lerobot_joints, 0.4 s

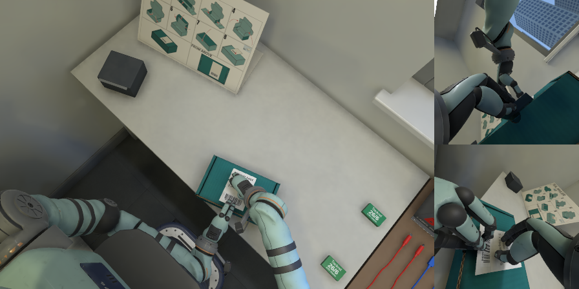R joints 42 27 -53 95 74 -68 5, 423 9 78, 1 1 -100, 30 95 2, 20, tips 13 23 104, 18 56 105, 4 56 105. L joints 17 2 -74 81 58 116 -119, 373 -10 90, 84 21 -50, -46 -19 -87, 0, tips 13 -28 104, 17 -39 104, 4 -42 105. Torso joints 311. Base. Camera 262 -49 1058, 21 19 -96, 69 -73 1
{"right_j1.pos": 42.3, "right_j2.pos": 27.1, "right_j3.pos": -52.8, "right_j4.pos": 95.0, "right_j5.pos": 73.7, "right_j6.pos": -67.9, "right_j7.pos": 4.8, "right_grip.pos": 25, "right_thumb_x.pos": 13.0, "right_thumb_y.pos": 23.2, "right_thumb_z.pos": 104.4, "right_index_x.pos": 17.6, "right_index_y.pos": 55.6, "right_index_z.pos": 105.1, "right_middle_x.pos": 3.5, "right_middle_y.pos": 55.5, "right_middle_z.pos": 104.8, "left_j1.pos": 17.2, "left_j2.pos": 2.1, "left_j3.pos": -74.2, "left_j4.pos": 81.5, "left_j5.pos": 57.8, "left_j6.pos": 116.5, "left_j7.pos": -118.6, "left_grip.pos": 0, "left_thumb_x.pos": 12.6, "left_thumb_y.pos": -28.5, "left_thumb_z.pos": 104.2, "left_index_x.pos": 16.8, "left_index_y.pos": -39.3, "left_index_z.pos": 104.5, "left_middle_x.pos": 3.9, "left_middle_y.pos": -41.7, "left_middle_z.pos": 105.0, "t1.pos": 311.1, "forward.pos": 0.0, "left.pos": 0.0, "turn_left.pos": 0.0}

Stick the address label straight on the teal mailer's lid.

{"right_j1.pos": 42.1, "right_j2.pos": 26.9, "right_j3.pos": -52.9, "right_j4.pos": 94.5, "right_j5.pos": 73.6, "right_j6.pos": -67.6, "right_j7.pos": 4.4, "right_grip.pos": 24, "right_thumb_x.pos": 12.0, "right_thumb_y.pos": 23.2, "right_thumb_z.pos": 104.5, "right_index_x.pos": 18.0, "right_index_y.pos": 55.2, "right_index_z.pos": 105.0, "right_middle_x.pos": 3.5, "right_middle_y.pos": 55.5, "right_middle_z.pos": 105.0, "left_j1.pos": 17.4, "left_j2.pos": 2.3, "left_j3.pos": -73.9, "left_j4.pos": 82.0, "left_j5.pos": 58.1, "left_j6.pos": 116.2, "left_j7.pos": -118.9, "left_grip.pos": 25, "left_thumb_x.pos": 12.6, "left_thumb_y.pos": -19.2, "left_thumb_z.pos": 104.1, "left_index_x.pos": 16.8, "left_index_y.pos": -51.7, "left_index_z.pos": 105.6, "left_middle_x.pos": 3.9, "left_middle_y.pos": -52.2, "left_middle_z.pos": 105.0, "t1.pos": 310.8, "forward.pos": 0.1, "left.pos": 0.0, "turn_left.pos": 0.0}
